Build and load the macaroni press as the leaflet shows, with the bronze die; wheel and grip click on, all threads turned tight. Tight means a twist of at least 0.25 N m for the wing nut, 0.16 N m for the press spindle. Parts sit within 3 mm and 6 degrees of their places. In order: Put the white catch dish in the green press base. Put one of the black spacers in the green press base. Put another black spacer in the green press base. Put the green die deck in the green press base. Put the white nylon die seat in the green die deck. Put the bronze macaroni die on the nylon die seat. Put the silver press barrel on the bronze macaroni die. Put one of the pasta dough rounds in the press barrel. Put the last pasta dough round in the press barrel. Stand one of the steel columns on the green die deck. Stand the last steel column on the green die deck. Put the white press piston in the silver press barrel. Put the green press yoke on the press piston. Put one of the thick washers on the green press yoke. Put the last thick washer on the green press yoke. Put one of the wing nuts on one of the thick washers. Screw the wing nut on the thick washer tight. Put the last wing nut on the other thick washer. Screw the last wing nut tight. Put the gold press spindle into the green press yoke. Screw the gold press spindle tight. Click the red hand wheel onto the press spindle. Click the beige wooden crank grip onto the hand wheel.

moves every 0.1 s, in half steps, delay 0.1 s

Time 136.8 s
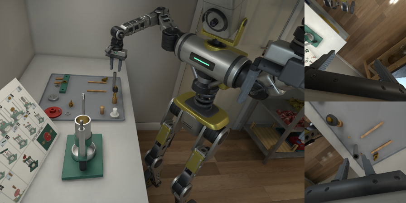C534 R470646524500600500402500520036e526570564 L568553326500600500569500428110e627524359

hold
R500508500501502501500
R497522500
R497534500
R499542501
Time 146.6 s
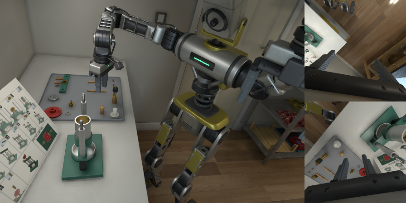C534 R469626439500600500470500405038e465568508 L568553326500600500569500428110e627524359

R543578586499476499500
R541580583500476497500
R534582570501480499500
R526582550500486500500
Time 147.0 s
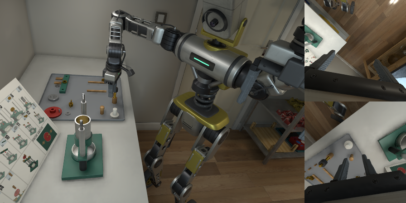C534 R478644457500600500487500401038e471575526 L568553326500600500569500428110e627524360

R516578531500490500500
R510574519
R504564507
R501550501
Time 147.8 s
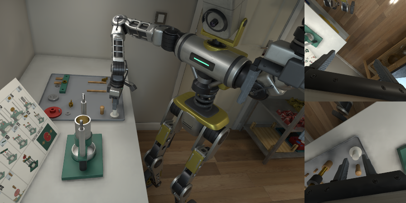C534 R481666463500600500493500400038e473581529 L568553326500600500569500428110e627524360

hold
R499516499
R499530499
R497532500
R499524501
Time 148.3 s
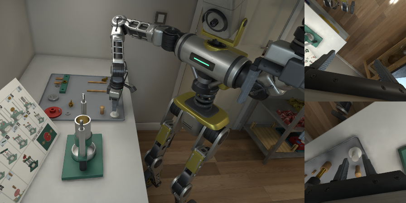C534 R481670463500600500493500400038e472583527 L568553326500600500569500428110e627524360

R500514500
hold
hold
R500498500500500500495
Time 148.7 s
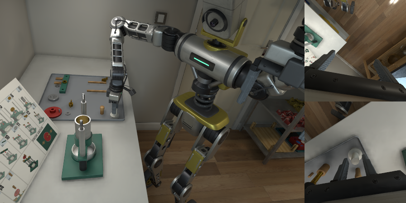C534 R481672463500600500493500400038e472583526 L568553326500600500569500428110e627524360

hold
R500500500500500500495
hold
R500500500500500500495
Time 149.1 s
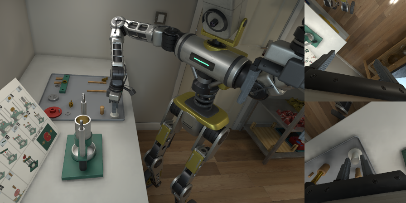C534 R481672463500600500493500400028e472583526 L568553326500600500569500428110e627524360

hold
R500500500500500500495
hold
R500500500500500500495
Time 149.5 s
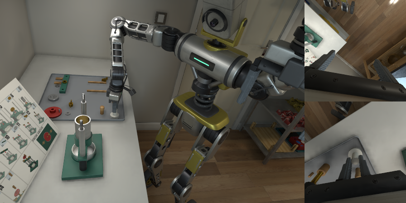C534 R481672463500600500493500400021e472583526 L568553326500600500569500428110e627524360

hold
R500500500500500500495
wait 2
R500482500
R500458500
R500428500
R499406496500498500500
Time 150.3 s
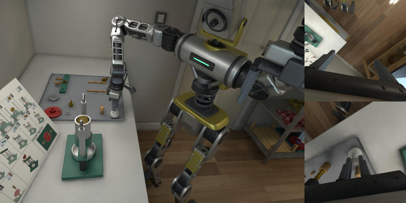C534 R481668463500600500493500400021e473582528 L568553326500600500569500428110e627524360

R495392480500496500500
R488388462501492499500e488470481 Le499500499
R482396437503486500500
R473408417501480501500
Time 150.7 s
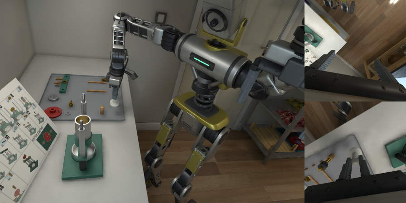C534 R480646459500600500496500400021e474577530 L568553326500600500569500428110e627524360

R472416407500478500500
R472418405500478500500
R472420405500478500500
R471420406500480500500e486458411
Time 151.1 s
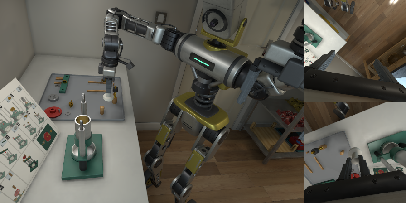C534 R474627441500600500511500401021e466570512 L568553326500600500569500428110e627524360

R472420407500480500500e495454411
R472418407499478501500
R471418406499478501500
R471422406499480501500
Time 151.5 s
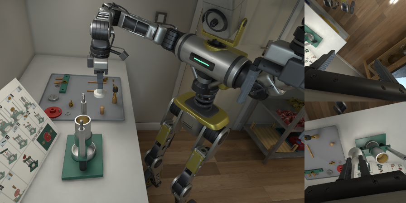C534 R468610421500600501527501404021e464561492 L568553326500600500569500428110e627524360

R470438402499478501500
R471464403499478501500
R476516426500484500500
R483566453500490500500
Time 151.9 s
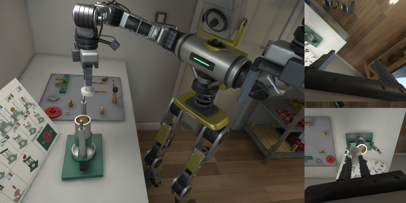C534 R462597400500600500542500409021e469555470 L568553326500600500569500428110e627524360

R488590479499496501500
R494588494
R500570500
R501548501
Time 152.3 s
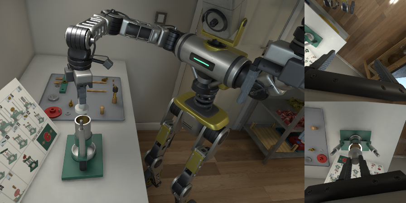C534 R460612394500600500547500412021e469563465 L568553326500600500569500428110e627524360

R500524500
hold
R500500500
hold
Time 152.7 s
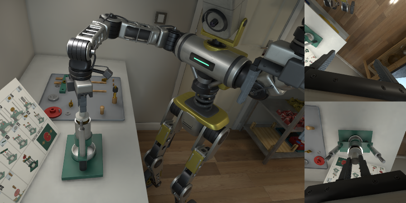C534 R460619394500600500546500411021e468566465 L568553326500600500569500428110e627524360

R500500500
R500506500
R501512501
R501516501
R500514500
R500516500
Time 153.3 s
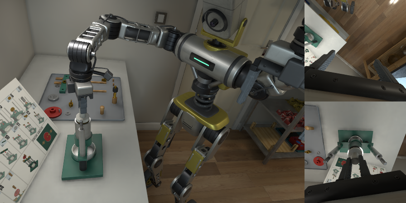C534 R460621394500600500546500411021e468567465 L568553326500600500569500428110e627524360

R500518500
R500524500e500502500
R500528500
R500526500
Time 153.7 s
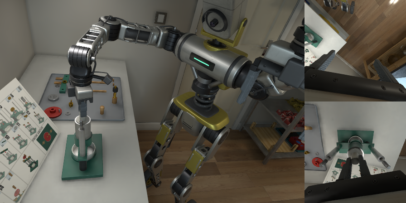C534 R460625394500600500546500411021e468568465 L568553326500600500569500428110e627524360

R500524500
R500520500
R500514500
R500508500
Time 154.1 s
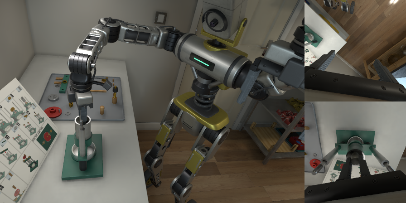C534 R460630394500600500546500411021e468570465 L568553326500600500569500428110e627524360

hold
hold
hold
R500498500500500500510
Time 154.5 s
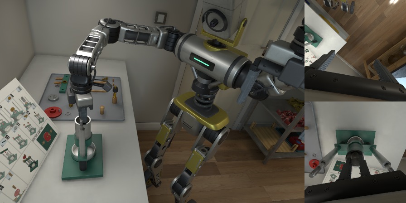C534 R460631394500600500546500411021e468571465 L568553326500600500569500428110e627524360

hold
hold
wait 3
R500492500
R500474500
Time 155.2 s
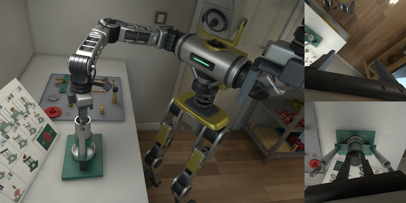C534 R460631394500600500546500411031e468571465 L568553326500600500569500428110e627524360

R500446503500502500500
R496418510500508500500
R484416532500526497500
R467434567502552496500
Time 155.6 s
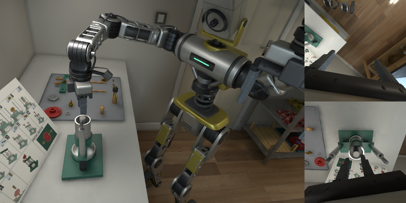C534 R458616397500600500539500408031e467564468 L569553326500600500569500428110e627524360

R453466595502572496500
R447496606502582496500
R447516609502584496511
R447520609499584496500
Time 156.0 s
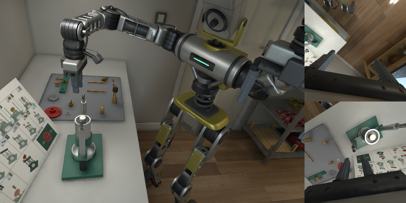C534 R449613415503600500490500400031e464563483 L568553326500600500569500428110e627524360

R447520609499584496500e503508602
R447520609499586496500
R447520606499586496500
R445520608499584499500
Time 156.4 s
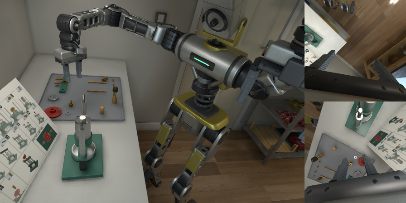C534 R438617438505600495433500425042e465566504 L568553326500600500569500428110e627524360

R444520609499584499500
R445518608496586498500
R444518606496586498500
R443520608497584500500
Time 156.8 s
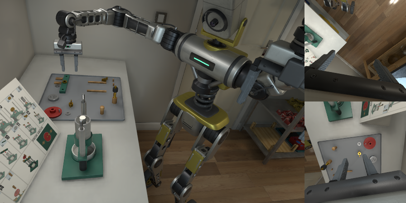C534 R426621462502600490402500479042e469570521 L568553326500600500569500428110e627524360

R443520608497584500500
R444520609496584501500
R442518611497584503500
R442518611497584503500
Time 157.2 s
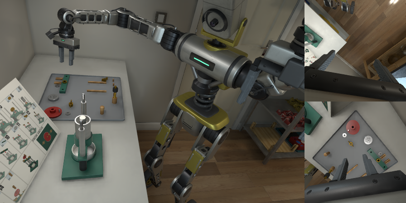C534 R412626488494599488412500548042e476574534 L568553326500600500569500428110e627524360

R442520611497586503500
R441520609498586504500
R445520605498580504500
R453522595500572506500
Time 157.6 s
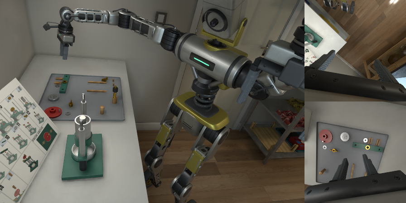C534 R402629509487599492450501587042e478576536 L568553326500600500569500428110e627524360

R465528570501554504500
R479532536501528501500
R491528511
hold
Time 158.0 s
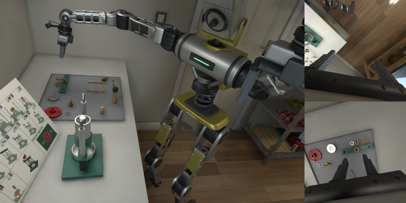C534 R396635522483599497481500598042e476576534 L568553326500600500569500428110e627524360

hold
R501500499500500500500
hold
hold
R500504500 L500504500
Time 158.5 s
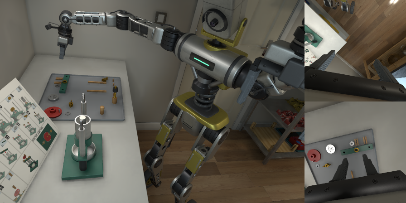C534 R396636521483599497481500598042e476577533 L568553326500600500569500428110e627524360

R500512500e501512501 L500512500e500512500
R500526500e501528501 L500526500e500528500
R500540500e501540501 L500540500e500540500
R500550500e500544500 L500550500e503544500
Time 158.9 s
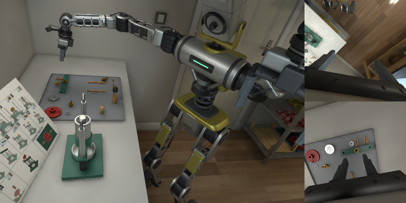C534 R396642521483599497481500598042e476582533 L568558326500600500569500428110e627529360

R500552500e500544500 L500552500e504546499
R500546500e500544500 L500546500e501544499
R499540499e501542501 L500542500e500542500
R500542500e500542500 L500542500e500542500
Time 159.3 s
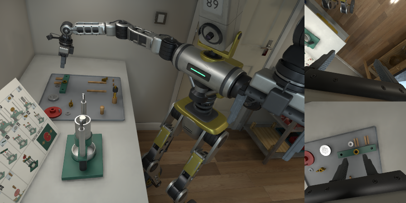C534 R396651521483599497481500598042e476589533 L568567326500600500569500428110e627536359

R500544500e500542500 L500542500e500542500
R500542500e501542501 L500540500e500542500
R500540500e501542501 L500540500e500542500
R500540500e501540501 L500540500e500542500
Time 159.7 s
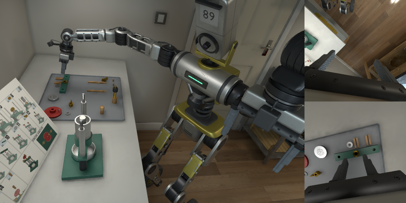C534 R396660521483599497481500598042e476598533 L568576326500600500569500428110e627545359

R500540500e500540500 L500540500e500542500
R500538500e500540500 L500540500e499540501
R500532500e501540501 L500532500e497538503
R500520500e501530501 L500520500e494528503
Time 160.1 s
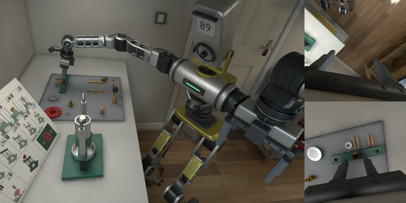C534 R396669521483599497481500598042e476607533 L568585326500600500569500428110e627554359

hold
hold
hold
hold
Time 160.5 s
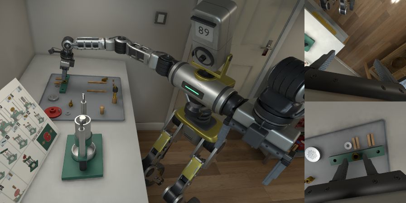C534 R396670521483599497481500598042e476610534 L568586326500600500569500428110e626558360

hold
R499512501
R499522501499502501500 L500500500
R500530500
R500530500
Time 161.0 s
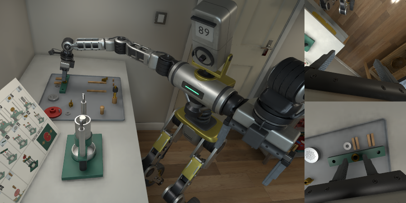C534 R395672522483598497481500598042e476611533 L568587326500600500569500428110e627558360

R499524499
R500518500
R500510500
hold
